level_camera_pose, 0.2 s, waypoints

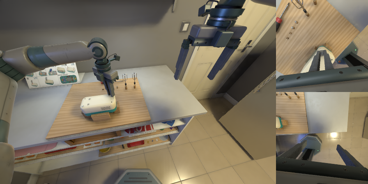R 225 207 313, 0 100 0, 100 0 0, 128. L -162 389 395, 0 100 0, 84 0 -54, 15. Base. Camera 1401, 0 69 73, 100 0 0
R556552328500600500600500500128 L460597349500600500584500446015 B500500500

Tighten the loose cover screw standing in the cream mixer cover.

L460597349500600500588500548015 B501500500
